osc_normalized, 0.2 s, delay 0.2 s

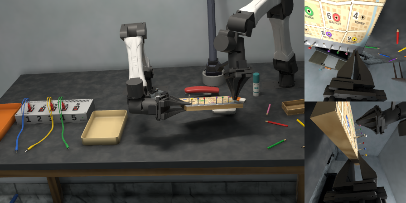R 452 -84 930, 21 98 1, -30 5 95, 15. L 412 75 939, 52 3 -85, -30 94 -15, 5. Camera 1796 33 1675, -87 -16 -47, -12 99 -11

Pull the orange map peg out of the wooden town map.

[-0.007, 0.000, 0.015, 0.005, 0.002, 0.008, 0.87, -0.014, -0.001, 0.028, -0.004, 0.013, 0.019, 1.00]
